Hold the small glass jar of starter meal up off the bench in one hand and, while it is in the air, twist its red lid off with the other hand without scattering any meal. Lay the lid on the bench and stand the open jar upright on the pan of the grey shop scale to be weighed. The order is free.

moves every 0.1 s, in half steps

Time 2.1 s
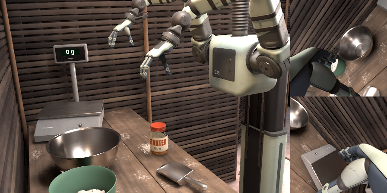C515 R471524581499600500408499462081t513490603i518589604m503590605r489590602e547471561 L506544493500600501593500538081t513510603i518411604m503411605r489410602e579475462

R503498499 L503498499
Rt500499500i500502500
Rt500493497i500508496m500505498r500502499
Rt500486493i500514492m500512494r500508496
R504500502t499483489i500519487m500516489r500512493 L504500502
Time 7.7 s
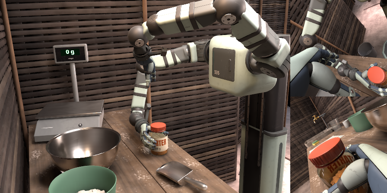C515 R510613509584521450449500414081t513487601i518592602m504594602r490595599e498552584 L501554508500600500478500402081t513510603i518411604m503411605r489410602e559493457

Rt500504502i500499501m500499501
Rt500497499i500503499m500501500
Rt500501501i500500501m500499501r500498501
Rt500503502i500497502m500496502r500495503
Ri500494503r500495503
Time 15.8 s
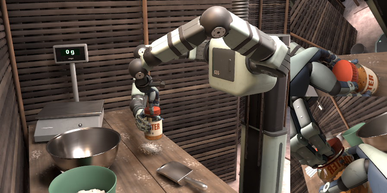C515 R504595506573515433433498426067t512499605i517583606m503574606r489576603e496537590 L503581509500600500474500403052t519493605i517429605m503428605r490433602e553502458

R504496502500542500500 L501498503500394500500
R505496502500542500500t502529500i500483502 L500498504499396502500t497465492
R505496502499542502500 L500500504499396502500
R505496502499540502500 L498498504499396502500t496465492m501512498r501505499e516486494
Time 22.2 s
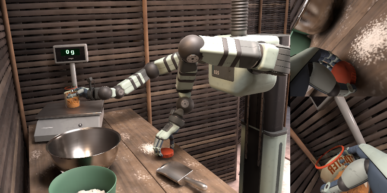C515 R398585594403515481480498598065t510501605i517582606m503575606r489577602e507562615 L512625504501600500587500549052t514494604i517431605m503428605r490432602e538524482

R503506499 L504512500
R505508498 L504510500
R504508500 L503510499
R504496500 L503498499
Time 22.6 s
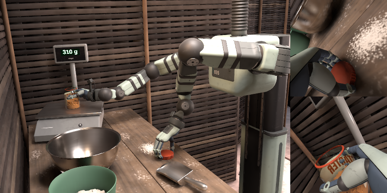C515 R398587594403515481480499598065t512501605i517582606m504574606r489577602e507563615 L512627504500600499587500549052t512494604i517431605m503428605r490432602e537526482

hold
R501496498
hold
hold
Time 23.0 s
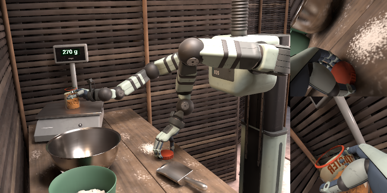C515 R398587594403515481480498598065t512501605i517582606m504574606r489577602e507563615 L512627504500600500587500549052t512494604i517431605m503428605r490432602e538525482

hold
Rt500531498i500483502m500486498
Rt500515501i500492502m500493499r500497500 L503502499
Rt500499500i499500500m501500500r500501500 L504508500
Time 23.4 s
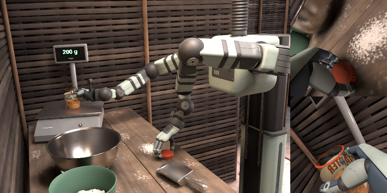C515 R398586594403515481480498598065t512501605i517583606m503575606r489577602e507563615 L512627504500600500587500549052t512494604i517431605m503428605r490432602e537525482

Ri499500500m500501500 L504512500
Ri500497501 L503498499
Rt501503501i500498501m500502500r500502500 Lt502463491r501506499
Rt500503501i500499500m500502500r500502500
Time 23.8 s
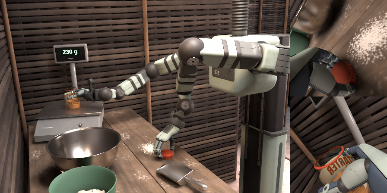C515 R398586594403515481480498598073t512495604i517585605m504576606r489578602e507563615 L512627504500600500587500549052t512494604i517431605m503428605r490432602e538525482

Rt500499501i500503499m500506500r500506500
Rt501495499i501509495m500512499r500512500
Rt501491496i501514492m500516497r501514498
Rt501488493i501516488m500515495r501513496 Lt501470495i499515498m501509499r501505500
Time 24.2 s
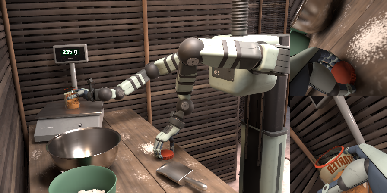C515 R398586594403515481480498598081t513489603i517593603m504587605r489590602e507563615 L512627504500600500587500549052t512494604i517431605m503428605r490432602e538525482

Rt500488493i501511491m500512495r501509495 L504500500t500488500i500506500m500504500r500502500
Rt500494497i500505496m500507496r500506496 L504502500t500501500i500499500m500499500r500499500
Rt501499500i500499502
Ri500497503 Li500499500m500499500r500499500
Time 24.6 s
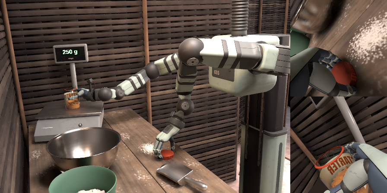C515 R398586594403515481480498598081t513479598i518603595m504599600r490599597e507563615 L512627504500600500587500549057t512497604i517429605m503427605r489431602e537525482

R511494501t500501500i500496503 Lt500499500m500499500r500499500
R523490502t499500500i500497502 Lt500501500i500498500m500497500r500497500
R543484507 Lt500505499i500493500m500493500r500493500
R563476511i500499501 Lt501508500i500488500m500488500r500490500
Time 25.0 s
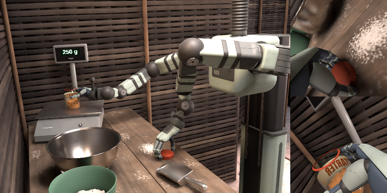C515 R402585595403515481480498598081t513480598i518599598m504599600r489599597e508562619 L512627504500600500587500549060t512499604i517428605m503424605r489428602e537526482

R576460513 Lt501508500i500485499m501484499r500489500
R582446513 Lt501506500i500488499m501484499r500491500
R578440512 L501492498i500495500m501486499r500494500
R572438511 L501478498t500501500i500501500
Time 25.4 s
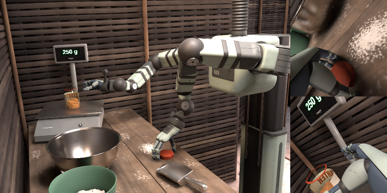C515 R418575598403515481480498598081t513480598i518599599m504599600r489599597e514553632 L512626504501600500587500549081t513507604i518412604m504406604r489416602e538525482

R554450507 L503456499t500500501i500503501m500503501
R537464506 L503436497m500509501
R519482502 L505420489m499510501
R509492500 L506410483m500507500
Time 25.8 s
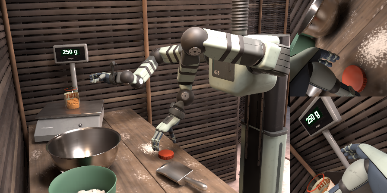C515 R426568600403515481480498598081t513480598i518598599m504599600r489599597e516547636 L512614503500600500587500549081t513507604i517414605m504411605r489415602e540515480

L510408478e539414478
L513414477e543416478
R505498498 L511434481
L508458488
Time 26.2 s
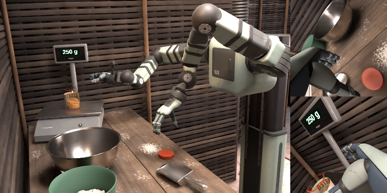C515 R426568600403515481480498598081t513480598i518598599m504599600r489599597e516547636 L514597499500600500587500549080t513507604i517415605m504415605r489415602e548499475

L503478493
hold
hold
hold
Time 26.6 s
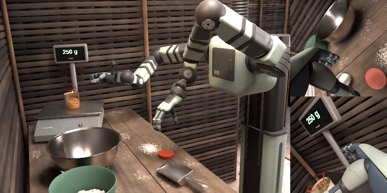C515 R426568600403515481480498598081t513480598i518598599m504599600r489599597e516547636 L514594498501600500587500549080t513507604i517415605m504415605r489415602e550496473

hold
hold
R506496496
hold
hold
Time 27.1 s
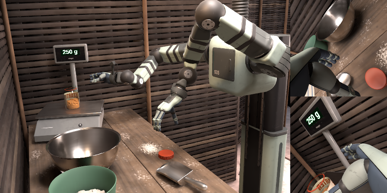C515 R426568600403515481480498598081t513480598i518598599m504599600r489599597e515546636 L514594498501600500587500549080t513507604i517415605m504415605r489415602e550497473

R506498496
hold
hold
hold
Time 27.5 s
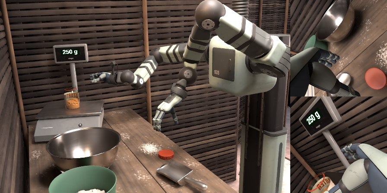C515 R426568599403515481480498598081t513480598i518598599m504599600r489599597e515546636 L514595498501600500587500549080t513507604i517415605m504415605r489415602e550497473

hold
hold
hold
hold
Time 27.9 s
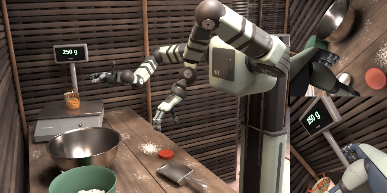C515 R426568599403515481480498598081t513480598i518598599m504599600r489599597e515546636 L514595498501600500587500549080t513507604i517415605m504415605r489415602e550497473

hold
hold
hold
hold
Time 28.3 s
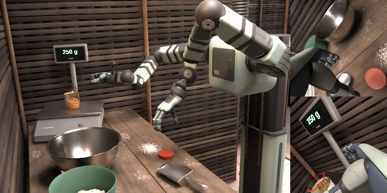C515 R426568599403515481480498598081t513480598i518598599m504599600r489599597e515546636 L514595498501600500587500549080t513507604i517415605m504415605r489415602e550497473

done
